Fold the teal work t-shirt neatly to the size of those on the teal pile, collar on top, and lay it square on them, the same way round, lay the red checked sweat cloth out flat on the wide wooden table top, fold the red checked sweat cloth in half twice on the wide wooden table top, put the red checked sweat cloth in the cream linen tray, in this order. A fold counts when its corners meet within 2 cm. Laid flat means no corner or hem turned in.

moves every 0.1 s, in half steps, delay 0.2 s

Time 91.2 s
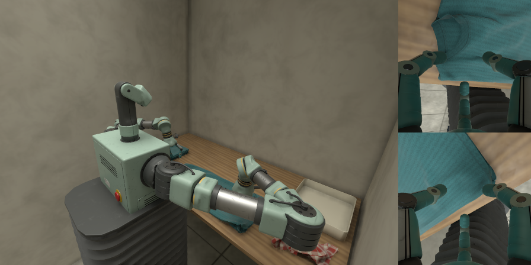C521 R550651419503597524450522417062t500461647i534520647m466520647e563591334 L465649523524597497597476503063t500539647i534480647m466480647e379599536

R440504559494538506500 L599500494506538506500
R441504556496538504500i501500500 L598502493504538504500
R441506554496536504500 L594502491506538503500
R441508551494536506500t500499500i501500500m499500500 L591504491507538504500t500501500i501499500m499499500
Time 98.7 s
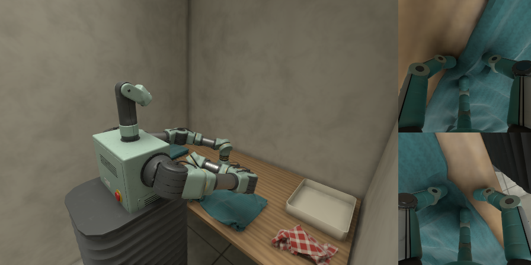C521 R498679460500600500403500525039t500463647i520512646m480512647e553620418 L543679504500600500526500403039t500536646i520488647m481488646e474604505

R503504500t500512500i497498500 L494506497t500489500m502503501
Rt500512500i496498500m503497500 L493506496t500489500i495503500m503503501
R500504500t500505498i493496497m507495497 Lt500490500
R500504500t500514493i479488488m520487488 Lt500495500i495502500m503503500
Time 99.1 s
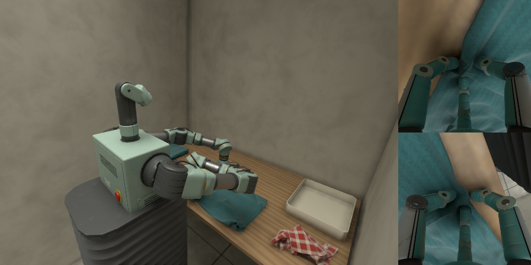C521 R498679460500600500403500525023t500478647i516509647m484510646e553620418 L542678504500600500526500403025t500523646i516491647m484489646e473604505

R500502500t500522487i470482478m530482478 L494508497t500499500i499501500
R501500501t500521487i474485478m527484478 L493508496t500490495i486508492m513509493
Ri475487480m525487480 Lt500480489i475515482m524516483
R500498503m525487480 Lt500474484i470518474m530519475
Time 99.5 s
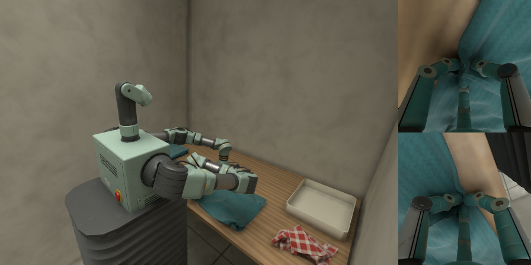C521 R498679460500600500403500525003t500487643i507503642m493503642e553620417 L542678504500600500526500403016t500518646i512493647m487491646e473604506

R500498503 L493504498t500477487i473515477m527516478
Rt500519489 Lt500478487
hold
hold
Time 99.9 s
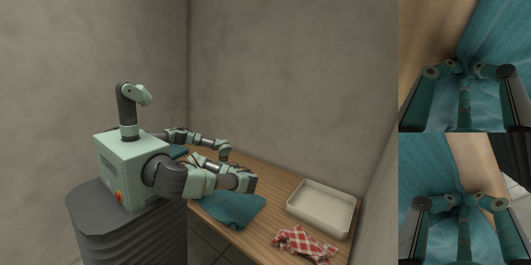C521 R499679461500600500403500525003t500487643i507503642m493503642e553620417 L542679503500600500526500403005t500513644i507496644m491494644e473604506

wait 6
R499500501
hold
hold
R499500499
hold
hold
R499498499
hold
R500496500
R499496501t500517490i478488483m523488483
R499494501t500512493i482491488m518491488
R499494501t500511494i484492490m516492490
Rt500507497i490495494m510495494
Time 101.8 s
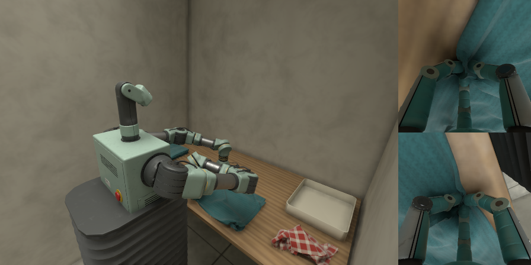C521 R499679461500600500403500525003t500487643i507503642m493503643e553620417 L542679503500600500526500403005t500513644i507496644m491494644e472604506

R500494500t500499501i502502501m498502501
R500494500t500493502i511508503m489507503
Rt500492503i511508504m488508504
R497494500t500490502i512508503m488508503
